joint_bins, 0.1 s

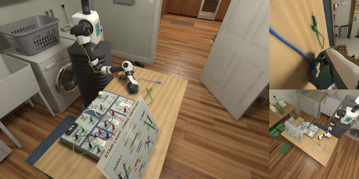R joints 13 8 96 -36 -80 6, 458 -412 3, -22 -58 -78, 93 -36 0, 1, tips 18 35 106, 19 58 108, 7 44 64, -10 41 58, -22 41 52. Torso joints 367. Base. Camera 610 -1263 830, -11 73 -67, 99 17 3

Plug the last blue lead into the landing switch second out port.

130 128 131 128 123 127 0 128 125 130 127 130 130 128 128 128 128 128 128 128 129 127 128 128 128 128
